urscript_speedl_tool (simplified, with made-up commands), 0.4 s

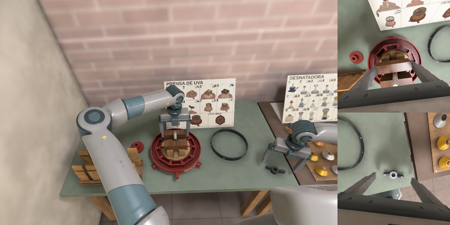R 498 854 459, 0 100 0, 93 0 -37, 128. L -4 769 599, 0 100 -1, 100 0 2, 115. Base. Camera 925, -3 71 70, 100 5 0

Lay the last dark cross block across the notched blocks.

right: speedl(in_tool([0.000, 0.000, 0.000, 0.00, 0.00, 0.00]), a=5)
right: rq_move(0)
left: speedl(in_tool([0.000, 0.002, 0.014, 0.00, 0.00, 0.00]), a=5)
left: rq_move(45)
set_base([0.000, 0.000, 0.000])
